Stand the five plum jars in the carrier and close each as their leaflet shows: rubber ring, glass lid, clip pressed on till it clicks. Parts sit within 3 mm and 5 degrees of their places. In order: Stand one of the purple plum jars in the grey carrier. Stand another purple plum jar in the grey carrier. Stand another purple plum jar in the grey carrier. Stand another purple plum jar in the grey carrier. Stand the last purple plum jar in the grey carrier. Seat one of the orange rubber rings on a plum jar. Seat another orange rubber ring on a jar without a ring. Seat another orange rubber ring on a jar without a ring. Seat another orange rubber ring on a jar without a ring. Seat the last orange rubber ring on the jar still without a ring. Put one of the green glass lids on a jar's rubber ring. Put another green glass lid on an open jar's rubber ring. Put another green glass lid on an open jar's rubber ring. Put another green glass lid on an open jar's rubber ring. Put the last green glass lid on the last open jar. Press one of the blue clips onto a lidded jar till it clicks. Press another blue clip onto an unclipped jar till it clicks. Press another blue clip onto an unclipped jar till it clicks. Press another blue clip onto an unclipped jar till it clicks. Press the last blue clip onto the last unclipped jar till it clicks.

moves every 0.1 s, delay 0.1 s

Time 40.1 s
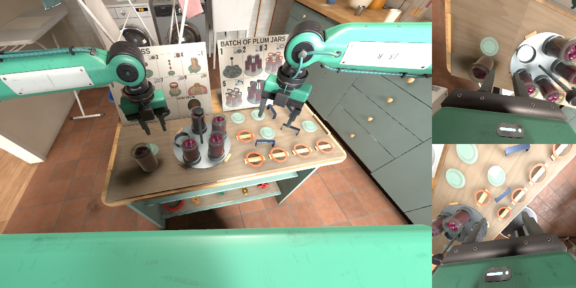C553 R547590345501600500585499448080e632526307 L455596339500600500593500537040e369538302

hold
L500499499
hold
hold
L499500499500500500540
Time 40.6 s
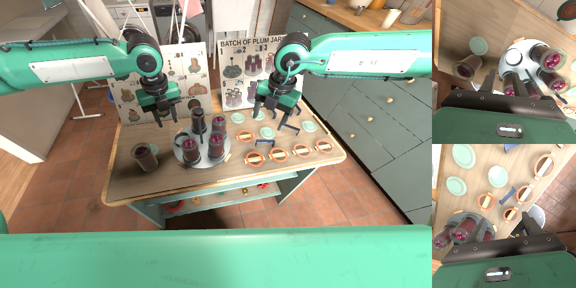C553 R545595347500600500579500439080e629527310 L461595345500600500589500545040e376537308

L492501491500500500540
L483502482500500500530
L474503474
L468504470
L466505468
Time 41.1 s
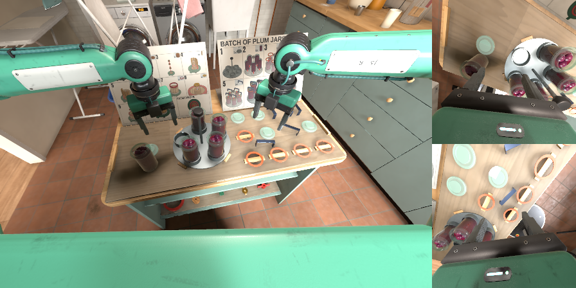C553 R545595347500600500579500439080e629527310 L455597338500600500589500545084e369538302

L468505469
L476504476
L485502484
L493501491
L497500495
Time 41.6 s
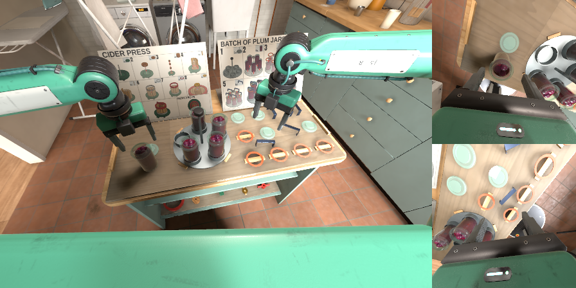C553 R545595348500600500579500439080e629527310 L441599325500600500589500545084e356542287

hold
L499499498
hold
hold
hold
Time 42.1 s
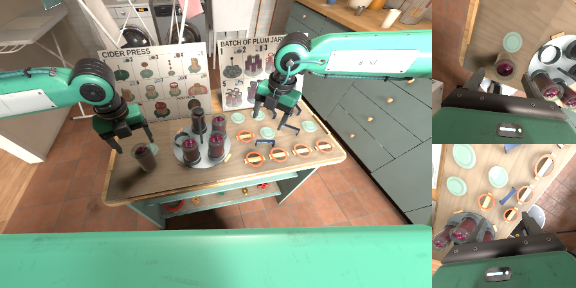C553 R545595348500600500579500439080e629527310 L440599324500600500589500545084e355543285

L502505499e501498502
L502511499
L502516499
L500517499
L500513499
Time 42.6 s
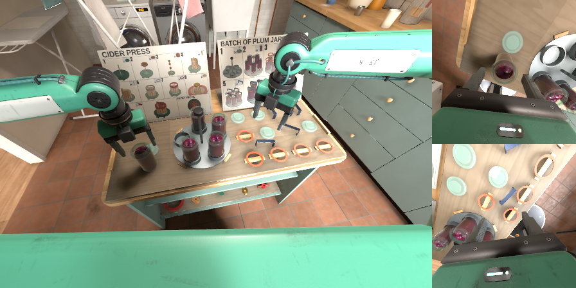C553 R545595348500600500579500439080e629527310 L440605324500600499589501545084e356543286

L500507499
hold
hold
L500499499501500500460
L500499499501500500460
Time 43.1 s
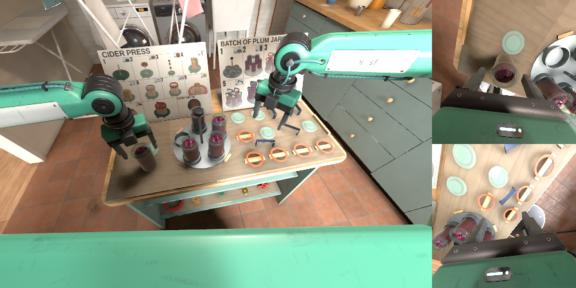C553 R545595348500600500579500439080e629527310 L440608324500600500589500545084e356545286

L500499499500500500462
hold
R499501500 L501497499
R495508504500503500500 L504487500
R491517509500506500500 L508474501
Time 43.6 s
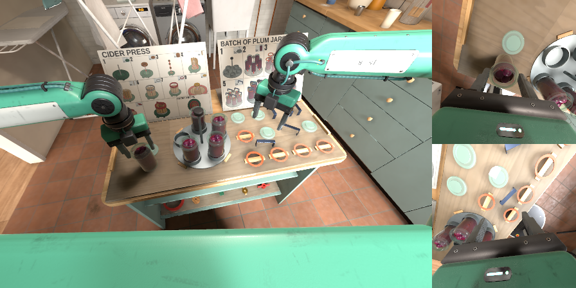C553 R544595348500600500579500439080e629527310 L440607324500600500589500545065e356545286

R489523512500511500500 L518464504500499500500
R488525513500516500500 L527459506500498500500
R487525514500519500500 L533459511500498500500e526475528
R487525514501520500500 L534462515501498500500e529475528
R488526513501520500500 L533466521501498500500e531480528
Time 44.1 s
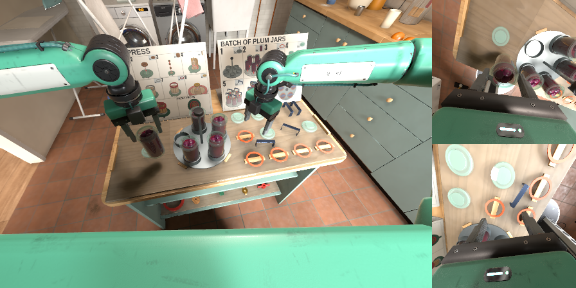C553 R537609355500600499560499420080e621532318 L452589328500600499588501547065e363536295

R488526511501518500500 L530471527500498500500e531484526
R491519508501514500500 L526486534500498499500e529491524
R495512504500509500500 L522504537501498499500
R498505502500505500500 L515524532501498500500
R499503500 L508536523
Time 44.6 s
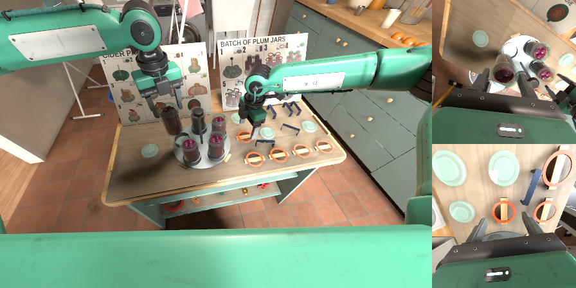C553 R533619360501600500538500408080e614537323 L465581343500600499586500550065e379529308

L503534514500499500500
R499499499 L500524508
L500514502501499500500
L500508499
L500504499
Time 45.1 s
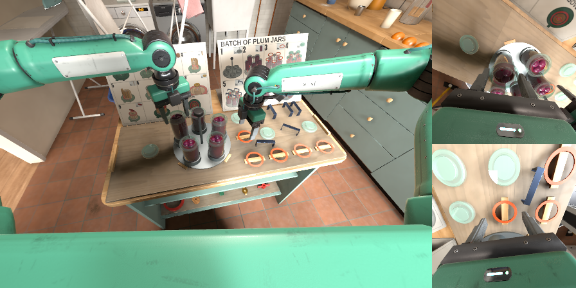C553 R532620360501600500537500407080e614537324 L468596351500600500585500552065e383537313

R500499499500501500500 L500501499
hold
hold
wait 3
R501499498
hold
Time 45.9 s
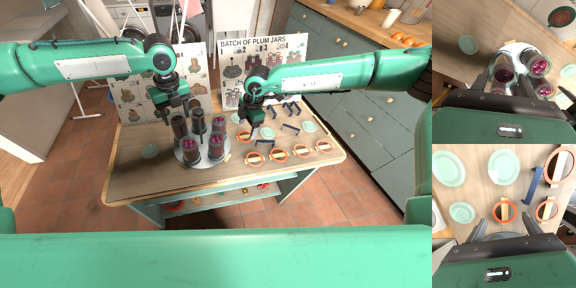C553 R532620360501600500536500407080e614537324 L468598351500600500585500552065e382538313

hold
hold
L499504498
R500500498501500501500 L499509497e499503500
R500509498 L499512497e500506501
R501518497 L500512498e502505502
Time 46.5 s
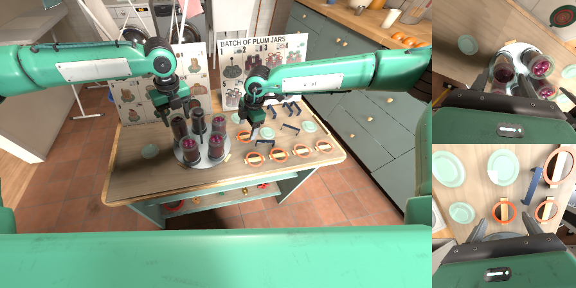C553 R533620360500600500536500407080e614537323 L467600351500600500585500552065e382539313

R501519498 L500511499
R500515498 L500508499
R500510498 L500504499
R500506499 L500501499
hold
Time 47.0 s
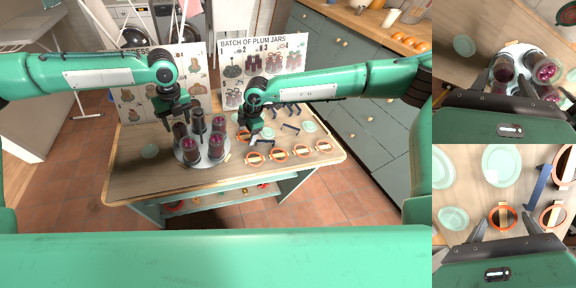C553 R533628359500600500536500407080e614541324 L467606350500600500585500552065e382541314

L500500499
R500499499500500500460 L500501499500500500517
R500499499500500500460
R500499499500500500460
hold
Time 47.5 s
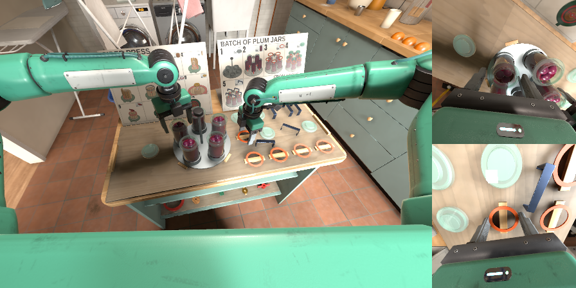C553 R533629359500600500536500407066e613542325 L467606351500600500585500552081e382541314

R500499499500500500492
hold
R500497499 L500497499
R498487501e496492501 L500486498
R496475504 L500472497
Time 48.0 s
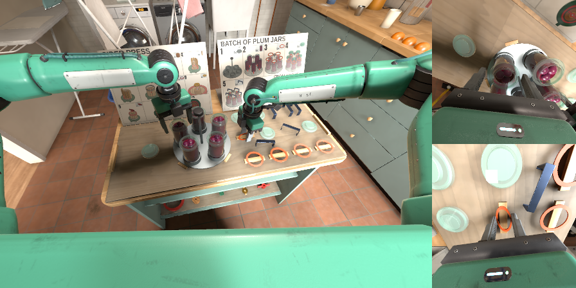C553 R533629359500600500536500407033e614542325 L467606351500600500585500552082e382541314

R490464509 L500459493
R484459515500499500503 L500452488
R479457520 L500457476e495478491
R476461522 L499467464e492482489
R470468523501500500496 L495480455e486489486
